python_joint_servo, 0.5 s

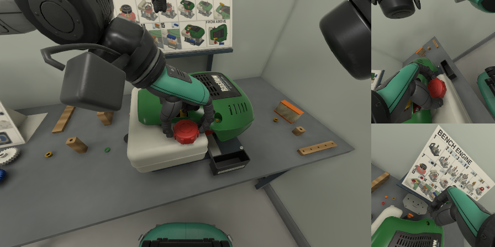R joints 122 4 -63 65 66 -98 46, 581 61 413, 1 1 -100, 98 19 2, 0, tips 14 45 119, 22 47 124, 5 46 122, -10 42 58, -22 40 53. L joints 130 48 -92 131 108 -55 11, 354 -6 239, 0 0 -100, -28 96 0, 53, tips 15 -7 125, 24 -75 126, 6 -74 126, -10 -40 66, -21 -39 60. Torso joints 168. Base. Head 0 35. Camera 184 0 446, 66 0 -75, 0 -100 0
right.servo_j([2.132, 0.074, -1.108, 1.135, 1.159, -1.710, 0.797])
right.gripper.move(0.000)
right.move_thumb(0.014, 0.045, 0.119)
right.move_index(0.022, 0.047, 0.124)
right.move_middle(0.005, 0.046, 0.122)
right.move_ring(-0.010, 0.042, 0.058)
right.move_little(-0.022, 0.040, 0.053)
left.servo_j([2.260, 0.844, -1.613, 2.284, 1.883, -0.966, 0.192])
left.gripper.move(0.053)
left.move_thumb(0.015, -0.007, 0.125)
left.move_index(0.024, -0.075, 0.126)
left.move_middle(0.006, -0.074, 0.126)
left.move_ring(-0.010, -0.040, 0.066)
left.move_little(-0.021, -0.039, 0.060)
torso.move(0.168)
base.move(0.000, 0.000, 0.000)
head.move(0.001, 0.620)

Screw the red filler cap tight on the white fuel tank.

right.servo_j([2.130, 0.074, -1.109, 1.136, 1.158, -1.710, 0.798])
right.move_thumb(0.014, 0.035, 0.121)
right.move_index(0.025, 0.052, 0.126)
right.move_middle(0.005, 0.050, 0.125)
right.move_ring(-0.010, 0.043, 0.055)
right.move_little(-0.022, 0.042, 0.050)
left.servo_j([1.991, 0.661, -1.440, 1.956, 2.298, -1.322, -0.879])
left.gripper.move(0.033)
left.move_thumb(0.016, -0.023, 0.124)
left.move_index(0.023, -0.065, 0.124)
left.move_middle(0.006, -0.067, 0.123)
left.move_ring(-0.010, -0.040, 0.063)
left.move_little(-0.020, -0.039, 0.057)
head.move(0.002, 0.619)
